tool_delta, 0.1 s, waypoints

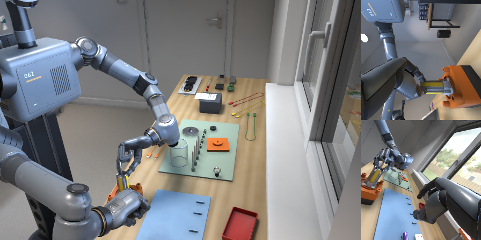R -135 619 587, 31 87 39, 55 -50 67, 18, tips 17 23 123, 26 70 125, 6 44 75, -13 40 67. L -210 649 806, -22 57 -79, 96 28 -7, 2, tips 16 -33 123, 25 -59 125, 6 -45 63, -14 -43 56. Base. Camera 797, -2 49 87, 100 3 0

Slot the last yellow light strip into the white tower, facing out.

R500500499501500500499t500500500i500500500m500500500r500500500 L500500500500500500503t501502500i500498500m500500501r500501500 B500500500
